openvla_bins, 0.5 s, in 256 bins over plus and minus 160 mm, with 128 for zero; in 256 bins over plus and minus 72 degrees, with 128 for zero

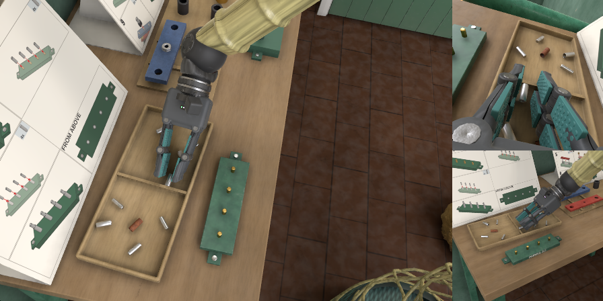R -105 36 802, -28 96 4, -96 -28 7, 21. Camera 755, 9 -50 -86

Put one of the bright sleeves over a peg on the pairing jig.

128 128 129 128 128 128 0
